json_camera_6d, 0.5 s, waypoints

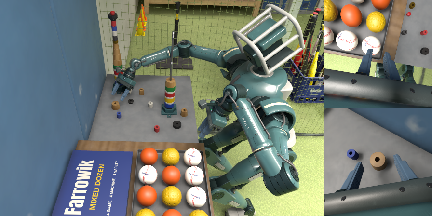R -253 -69 1524, -49 87 7, -74 -46 50, 67. L 152 91 1017, -44 67 60, 1 -66 75, 24. Base. Camera 1030, 2 -75 -66
{"right": {"position": [-0.253, -0.069, 1.524], "rotation": [-0.463, -0.192, -0.865, -0.737, -0.459, 0.496], "gripper": 0.067}, "left": {"position": [0.152, 0.091, 1.017], "rotation": [-0.897, -0.339, -0.283, 0.013, -0.660, 0.752], "gripper": 0.024}, "base": [0.000, 0.000, 0.000]}

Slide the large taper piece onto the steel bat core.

{"right": {"position": [-0.269, -0.021, 1.539], "rotation": [-0.463, -0.193, -0.865, -0.737, -0.459, 0.496], "gripper": 0.067}, "left": {"position": [0.152, 0.091, 1.017], "rotation": [-0.897, -0.339, -0.283, 0.012, -0.660, 0.752], "gripper": 0.024}, "base": [0.000, 0.000, 0.000]}
